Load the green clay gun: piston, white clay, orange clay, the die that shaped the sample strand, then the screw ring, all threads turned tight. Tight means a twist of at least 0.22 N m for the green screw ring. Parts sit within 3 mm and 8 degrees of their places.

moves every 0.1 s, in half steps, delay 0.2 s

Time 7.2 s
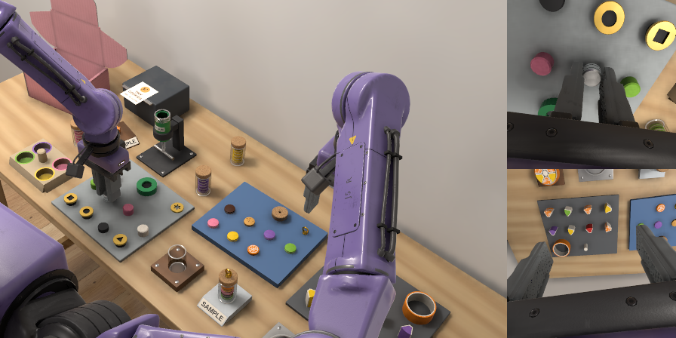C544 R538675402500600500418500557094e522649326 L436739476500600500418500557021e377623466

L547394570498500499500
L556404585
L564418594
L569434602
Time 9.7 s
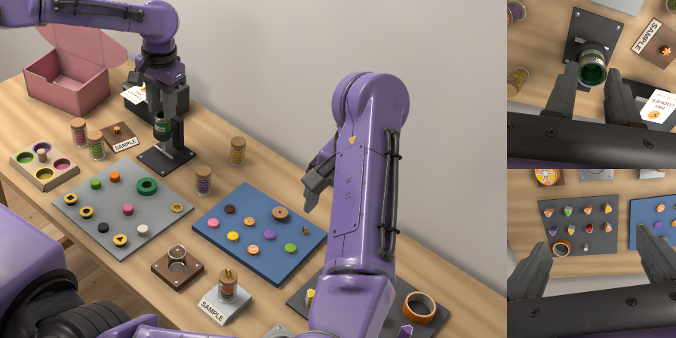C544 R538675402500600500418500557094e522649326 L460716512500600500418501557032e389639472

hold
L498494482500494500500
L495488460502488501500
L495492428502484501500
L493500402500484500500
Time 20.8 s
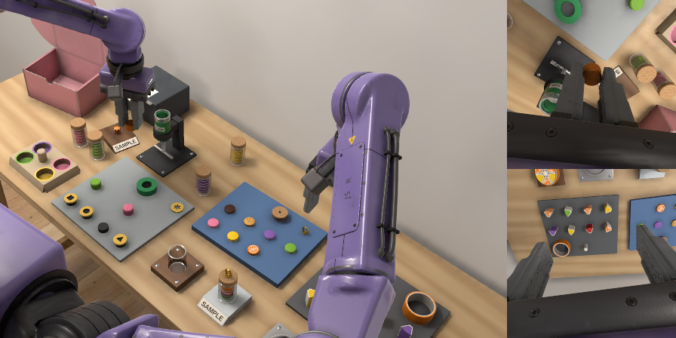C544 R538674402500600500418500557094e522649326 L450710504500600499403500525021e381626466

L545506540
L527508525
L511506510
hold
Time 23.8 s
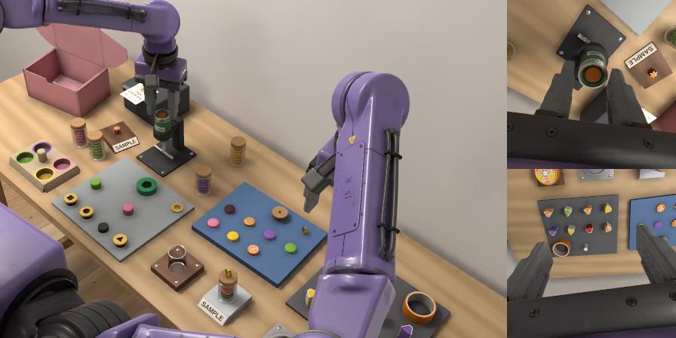C544 R538675403500600500418500557094e522649326 L461715508500600500403500525038e392635467

L530536394
L528546395e522488470
L526554399
L524564405
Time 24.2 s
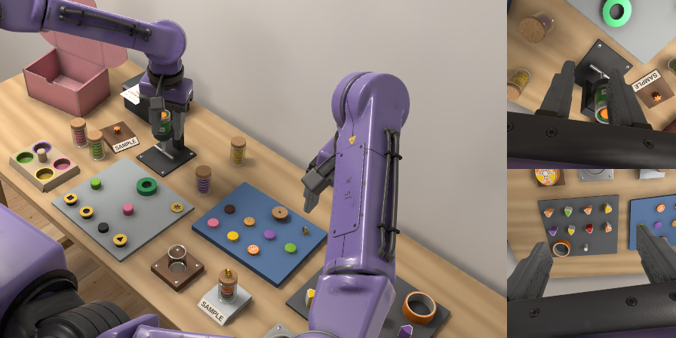C544 R538675402500600500418500557094e522649326 L466720490500600500403500526038e395631461

L523570413
L518572432
L512566455
L505550476
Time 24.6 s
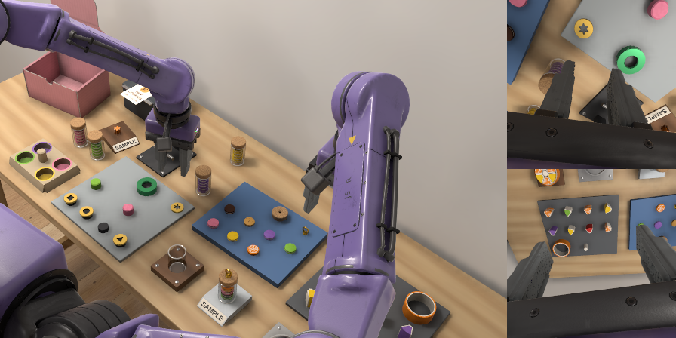C544 R538675402500600500418500557094e522649326 L470729477500600500403499525038e401632457

L502530490
L501514496
hold
hold
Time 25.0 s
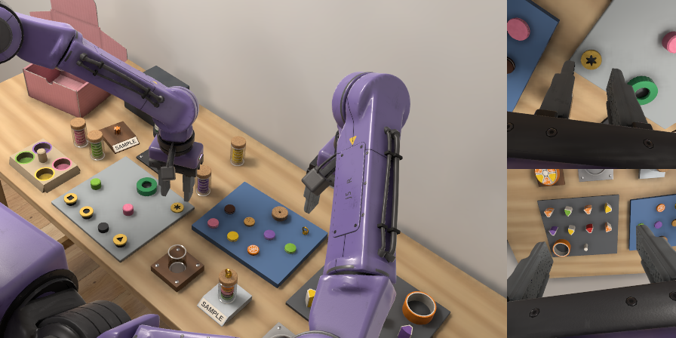C544 R538675402500600500418500557094e522649326 L471737473500600500403500525038e404635456

hold
hold
L497516501
L498532499501500498500
L498544499
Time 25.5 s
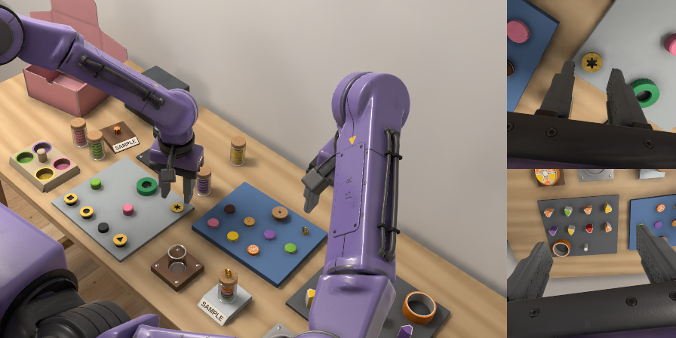C544 R538675402500600500418500557094e522649326 L471739473500600500403500525038e404635456

L498542499
L500530500
L500520500
hold
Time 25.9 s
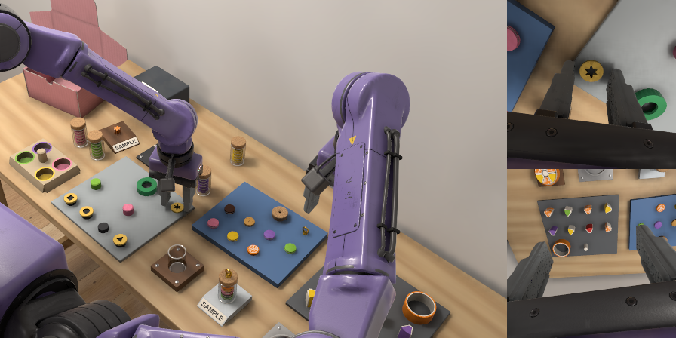C544 R538675402500600500418500557094e522649326 L471745473500600500403500526038e406638457

hold
hold
L500500500500500500487
hold
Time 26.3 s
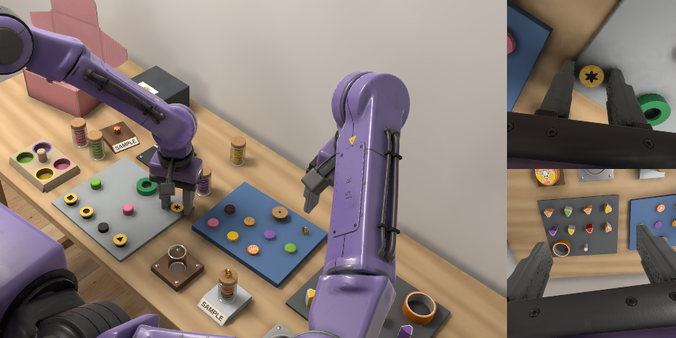C544 R538675402500600500418500557094e522649326 L471746472500600500403500526035e406639457

hold
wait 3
L497476501
L496450505e479476505
L494416517498500499500
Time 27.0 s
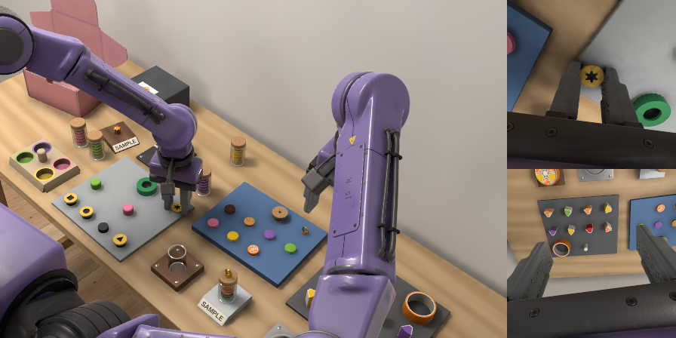C544 R538675402500600500418500557094e522649326 L471744473500600500403500526026e406639457

L491394531
L485384552
L481384570
L476398589
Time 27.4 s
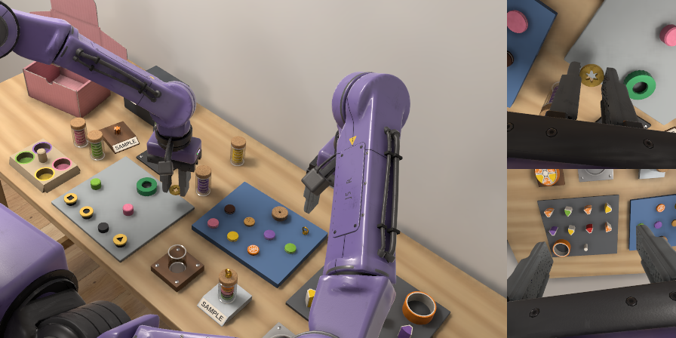C544 R538675402500600500418500557094e522649326 L469727478501600500403501526026e400632458

L470412604
L467434620
L465452625
L467474614
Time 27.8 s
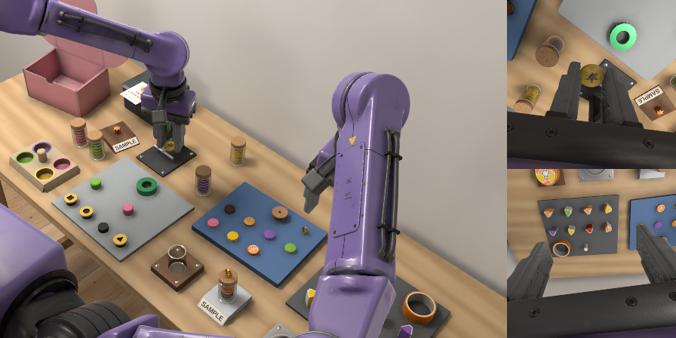C544 R538675402500600500418500557094e522649326 L465714493501600499403501526026e393629462

L472490594
L481498563
L490500539
L496500518
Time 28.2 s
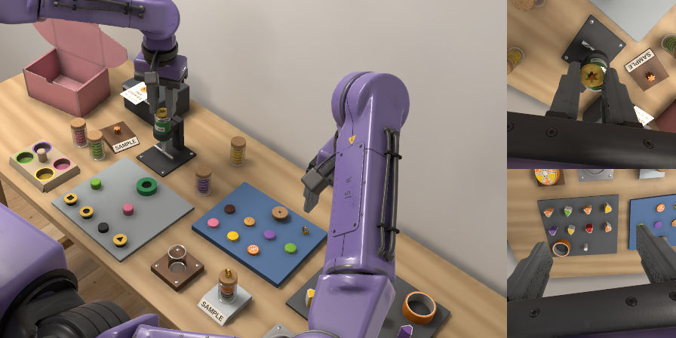C544 R538675402500600500418500557094e522649326 L460711510501600499403501526026e391634468

hold
L499502502
hold
hold
L500510500e498506506
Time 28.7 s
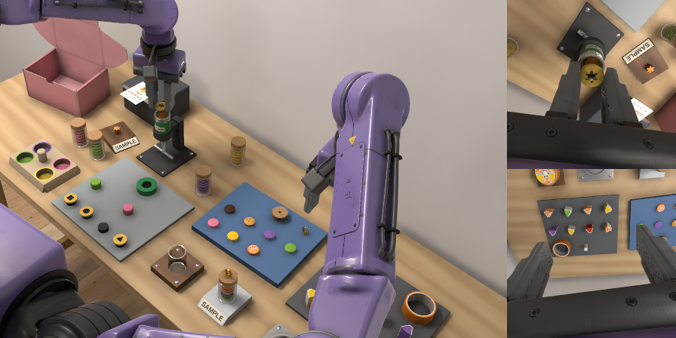C544 R538675402500600500418500557094e522649326 L460711512501600499403501526026e391635468

L501518498e502508507
L501524498e502510507
L500522500e502508505
L500518500
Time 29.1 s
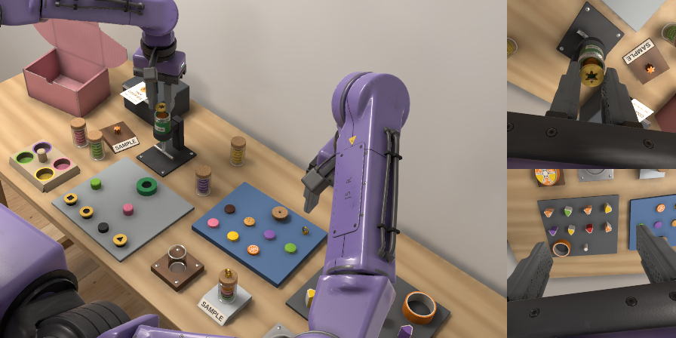C544 R538675402500600500418500557094e522649326 L460713512500600499403501526026e391636469

L500512500500500500509
hold
hold
hold
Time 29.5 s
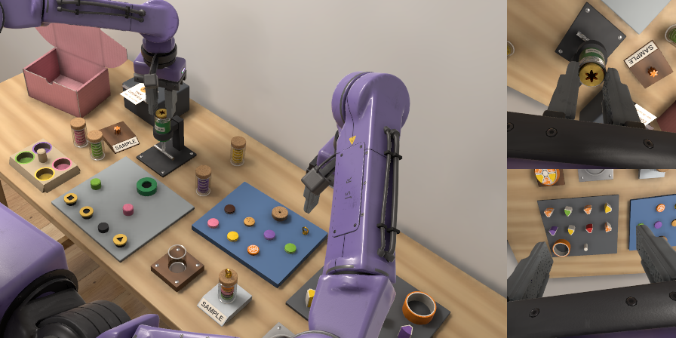C544 R538675402500600500418500557094e522649326 L460716512500600499403501526035e391637470

hold
L499494497
L499490497500500500479
L499490497
hold
L500498500
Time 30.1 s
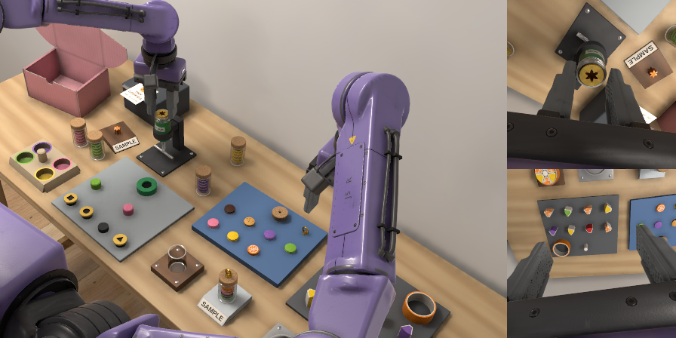C544 R538675402500600500418500557094e522649326 L460715512500600499403501526014e391637469

hold
L500502500
L500506500
L500508500
L500510500
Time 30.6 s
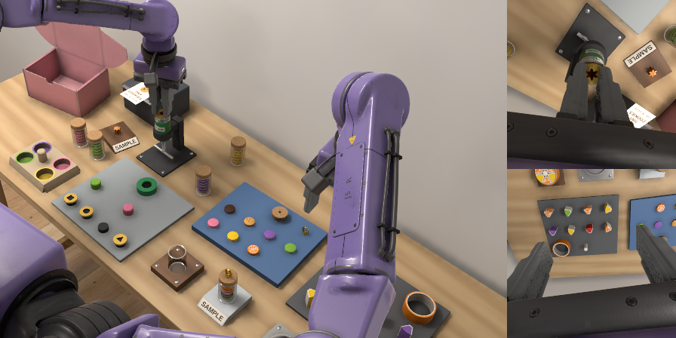C544 R538675402500600500418500557094e522649326 L460715512500600499403501526014e391637469

L500508500
L498508499
L498510499
L500512500
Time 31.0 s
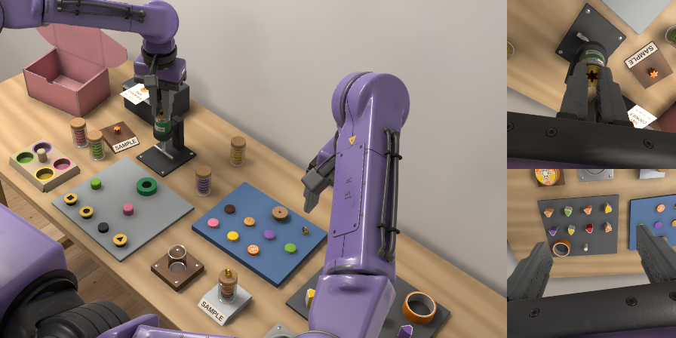C544 R538674402500600500418500557094e522649326 L460716512501600500403501526014e391637469

hold
hold
hold
L496498492499486502500
L494486481499470502540
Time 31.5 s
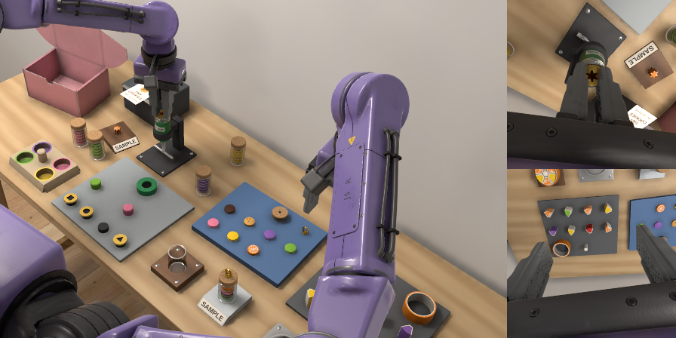C544 R538674402500600500418500557094e522649326 L460716512501600500403501526014e391637469

L489482460499458502540
L485484441499454502539
L482500427500454500500
L481516425500454500500
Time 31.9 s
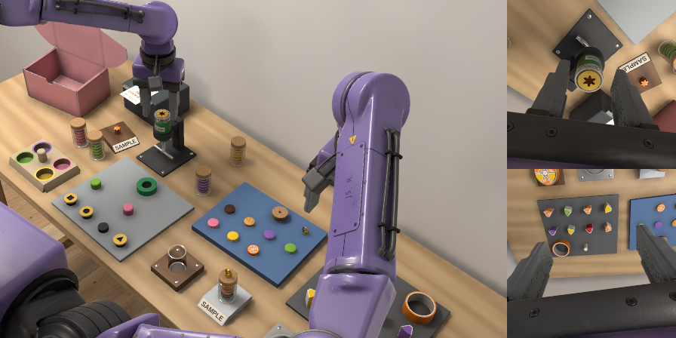C544 R538675402500600500418500557094e522649326 L458714505500600500400500503055e390632466

L482532427500454500500e495462466
L482544432499454502500
L484554439499454502500
L487562448500454500500
